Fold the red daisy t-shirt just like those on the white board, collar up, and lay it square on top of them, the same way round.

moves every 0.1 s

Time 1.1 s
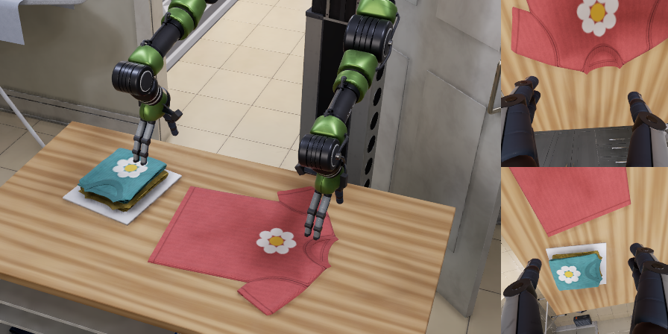C536 R437768638500600500449500414126t500425646i512574647m488574647e463681696 L543785590500600500551500586126t500575645i512426647m488426647e566697649

R502498504t500501500i500499500m500499500 L501498503t500499500i500501500m500501500
Rt500509500i500491500m500491500 Lt500491500i500509500m500509500
R502498503500499500500t500512500i500488500m500488500 L501498502500501500500t500488500i500512500m500512500
R502497503500497500500t500511500i500489500m500489500 L500498502500503500500t500489500i500511500m500511500
R502497503500496500500t500510499i500490499m500490499 L500497501500504500500t500489500i500511500m500511500
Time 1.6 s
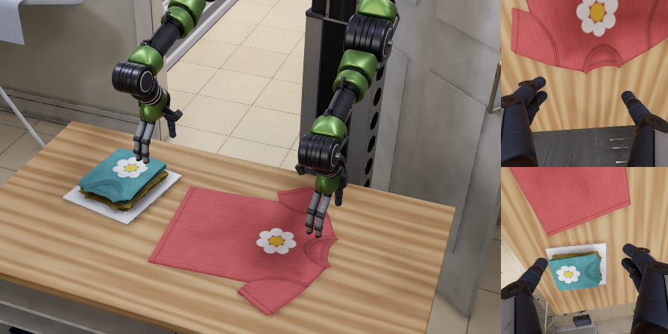C536 R437768638500600501450501413109t500436646i512562647m488562647e463679695 L543785590500600500552500586109t500564646i512438647m488438647e566696649

R502497503500494500500t500511500i500489500m500489500 L499497501500506500500t500489500i500511500m500511500
R503497503499492500500t500511500i500489500m500489500e502498496 L499496501500508500500t500489500i500511500m500511500
R503497502499489500500t500512500i500488500m500488500 L498496500500511500500t500489500i500511500m500511500
R504498503500487500500t500511500i500489500m500489500 L498496500499513500500t500489500i500511500m500511500
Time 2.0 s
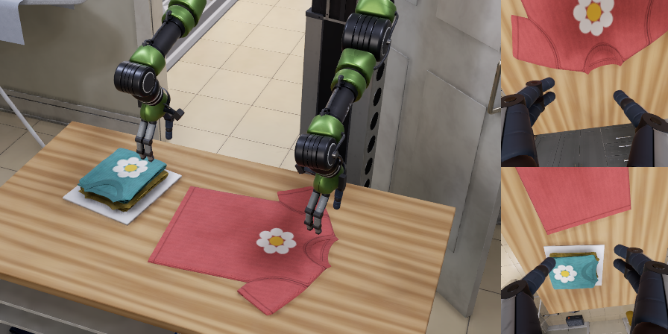C536 R437768637500600500458500409083t500449646i512549647m488549647e464678694 L542784589500600501559499581084t500551646i512450647m488450647e565695648

R503497502500485500500t500511500i500489500m500489500 L497495499499515500500t500489500i500511500m500511500
R503496502500483500500t500511500i500488500m500488500 L497495499500517500500t500489500i500511500m500511500
R504496501500481500500t500512500i500488500m500488500 L496495498500519500500t500489500i500512500m500512500
R504496500500479500500t500508500i500493500m500493500e509505498 L496494498500520500500t500488500i500512500m500512500
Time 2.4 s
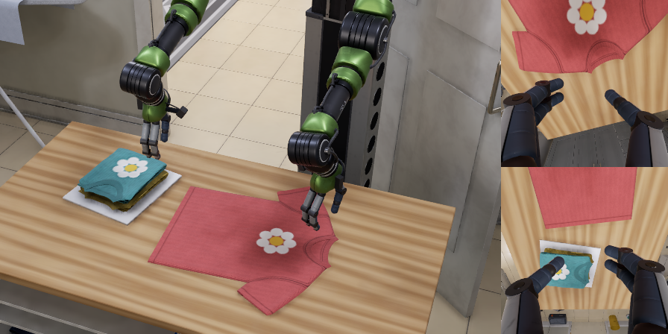C536 R438767636500600500476500403056t500463646i512536647m488536647e465675692 L541783588500600500573500569058t500538646i512463647m488463647e563694648

R504497500500478500500t500510498i500492499m500492499e511513502 L496494498500522500500t500490498i500507499m500507499
R504497501500476501500t500504500i500496500m500496500e513520504 L496494498500524500500t500497500i500503500m500503500
R504496500500476501500t500510497i500492498m500492498e513519507 L495494497500525500500t500491498i500507499m500507499
R505496500500475501500t500521494i500483496m500483496e513518506 L495493497499525500500t500483495i500514497m500514497
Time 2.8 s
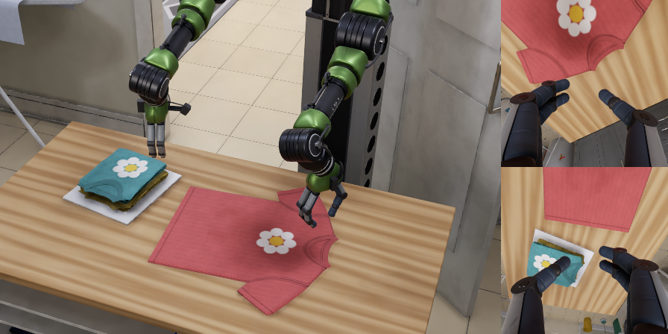C536 R439767635500600500502500400040t500472645i512529646m488529646e469681694 L539782586500600501588500547041t500529645i512471647m488471647e561696650

R505497500500475500500t500499500i500500501m500500501 L495494497499525500500t500494499i500505499m500505499
R504497500500475500500i500505502m500505502 L495494497499525500500t500507502i500496501m500496501
R504497499500475500500t500488504 L495494497500525500500
R504497499500475500500i500504500m500504500 L495494496500525500500
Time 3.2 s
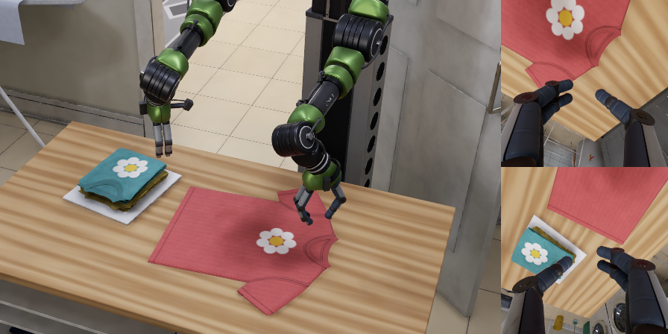C536 R440766634500600500531500405038t500472645i512527647m488527647e473688696 L537780584500600500598500520036t500527645i512474646m488474646e560699654

R504497498500475500500 L495494496500525500500
R503497498500475501500 L495494496499525500500
R504498498500474501500 L495494496499525500500
R504498498500474500500 L495494497499525500500
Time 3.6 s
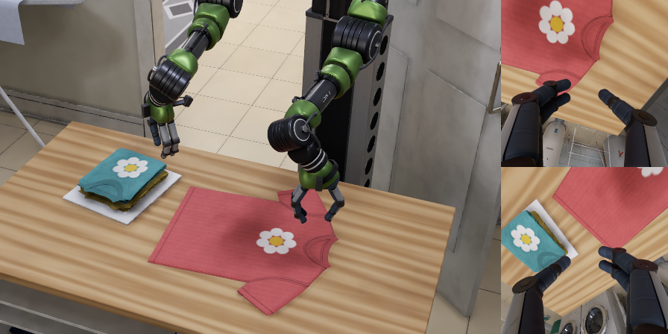C536 R441766633500600501557501418041t500470646i512529646m488529646e477693699 L535779582500600500600500491041t500530646i512472647m488472647e561702657

R503498498500475500500 L495494496500525500500
R503497498499475500500 L495494496500526500500
R503498498499475500500 L495495496500526500500
R503498497500475500500 L494495496499525500500
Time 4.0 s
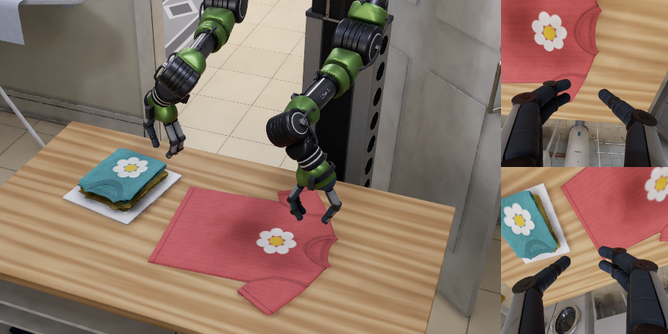C536 R442765631500600500578500438041t500470646i512529646m488529646e480699703 L533777581500600501592500462041t500530646i512472647m488472647e561705660

R503497497500475500500 L494494496499525500500
R503497497500475501500 L494494496499525500500
R503498497499475501500 L495494496499525500500
R504498498499475500500 L495495496500525500500
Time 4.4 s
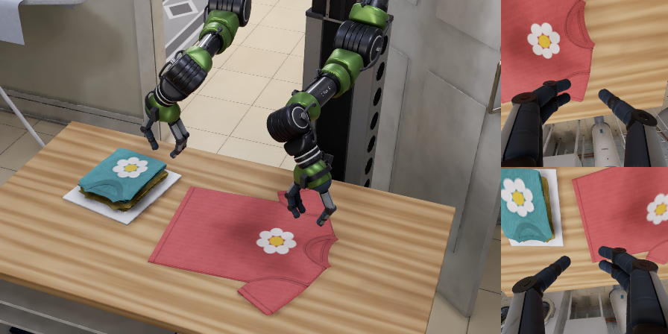C536 R443765630500600500593500463041t500470646i512529646m488529646e482703707 L531776579500600500577500437041t500530646i512472647m488472647e563708663

R503498497500475500500 L495495496500525500500
R503498498500475500500 L494494495500525500500
R503498497500474500500 L494495496499525500500
R503498497500474500500 L494494495499525500500
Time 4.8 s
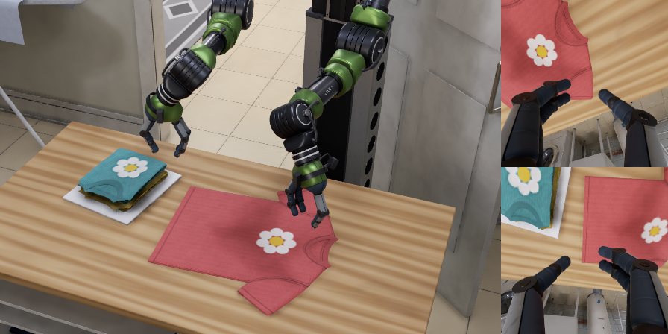C536 R444764629500600501600500491041t500470646i512529646m488529646e484707711 L529774577500600500556500417041t500530646i512472647m488472647e564710665

R503497497499475500500 L495494496499525500500
R503498497499476500500 L495494496499524500500
R503498498499478500500 L496495497500523501500
R503498498500479500500 L496495496500521501500
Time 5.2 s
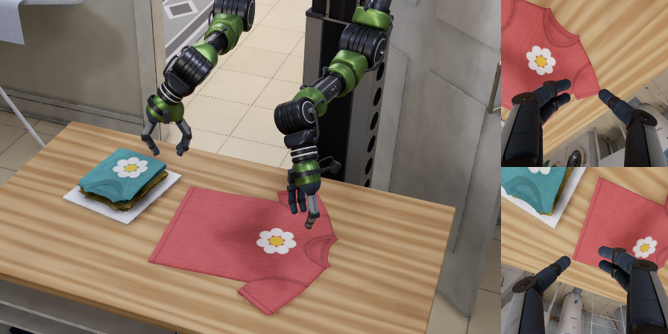C536 R445764627500600500598500520041t500470646i512529646m488529646e484710714 L527773575500600500531500405041t500530646i512472647m488472647e566711667

R502498498500481500500 L496496496500519501500
R502498498500483500500 L496496497500517500500
R502499499499486500500 L496496498500514500500
R501499500499487500500 L497496499500512500500
